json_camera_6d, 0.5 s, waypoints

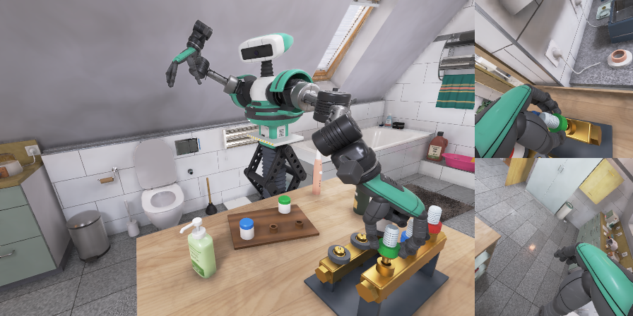R -212 -309 897, 7 94 34, -88 22 -41, 96, tips 15 -12 123, 21 106 124, 4 106 125, -13 107 122, -28 104 102. L 275 157 393, 6 94 33, -92 -8 39, 25, tips 16 -25 125, 24 -64 125, 6 -65 126, -10 -43 56, -22 -42 51. Base. Camera 1393, -7 -94 -34
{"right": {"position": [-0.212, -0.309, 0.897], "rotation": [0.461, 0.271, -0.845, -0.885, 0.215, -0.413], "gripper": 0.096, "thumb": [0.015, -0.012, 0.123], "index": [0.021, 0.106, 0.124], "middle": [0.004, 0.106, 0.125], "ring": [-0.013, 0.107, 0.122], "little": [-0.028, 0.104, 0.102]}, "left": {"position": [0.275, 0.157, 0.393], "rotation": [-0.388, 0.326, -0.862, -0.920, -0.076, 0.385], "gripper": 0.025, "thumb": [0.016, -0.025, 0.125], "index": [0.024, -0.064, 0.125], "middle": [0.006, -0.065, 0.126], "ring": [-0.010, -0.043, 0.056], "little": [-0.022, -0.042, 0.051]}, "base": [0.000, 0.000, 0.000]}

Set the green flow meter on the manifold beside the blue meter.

{"right": {"position": [-0.212, -0.309, 0.897], "rotation": [0.461, 0.271, -0.845, -0.885, 0.215, -0.413], "gripper": 0.096, "thumb": [0.015, -0.012, 0.123], "index": [0.021, 0.106, 0.124], "middle": [0.004, 0.106, 0.125], "ring": [-0.013, 0.107, 0.122], "little": [-0.028, 0.104, 0.102]}, "left": {"position": [0.277, 0.170, 0.398], "rotation": [-0.388, 0.326, -0.862, -0.920, -0.076, 0.385], "gripper": 0.010, "thumb": [0.017, -0.036, 0.122], "index": [0.023, -0.059, 0.124], "middle": [0.006, -0.059, 0.124], "ring": [-0.010, -0.043, 0.056], "little": [-0.021, -0.041, 0.051]}, "base": [0.000, 0.000, 0.000]}
